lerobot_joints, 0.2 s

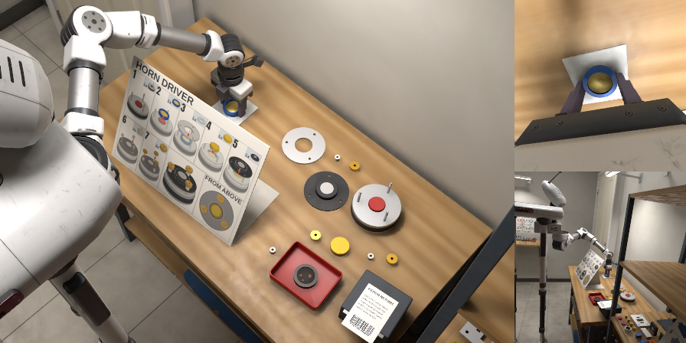R joints -54 104 122 93 76 58 -33, 754 142 820, 0 1 -100, 4 -100 -1, 57. Torso joints 676. Base. Camera 62 -655 2195, 36 37 -85, 70 -72 -1
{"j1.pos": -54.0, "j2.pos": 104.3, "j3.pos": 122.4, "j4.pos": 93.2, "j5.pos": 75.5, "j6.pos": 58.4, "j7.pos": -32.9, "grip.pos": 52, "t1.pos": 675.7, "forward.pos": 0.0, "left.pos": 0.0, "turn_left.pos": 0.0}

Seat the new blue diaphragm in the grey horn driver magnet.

{"j1.pos": -53.9, "j2.pos": 106.0, "j3.pos": 121.1, "j4.pos": 94.6, "j5.pos": 74.5, "j6.pos": 59.4, "j7.pos": -34.0, "grip.pos": 46, "t1.pos": 675.7, "forward.pos": 0.0, "left.pos": 0.0, "turn_left.pos": 0.0}
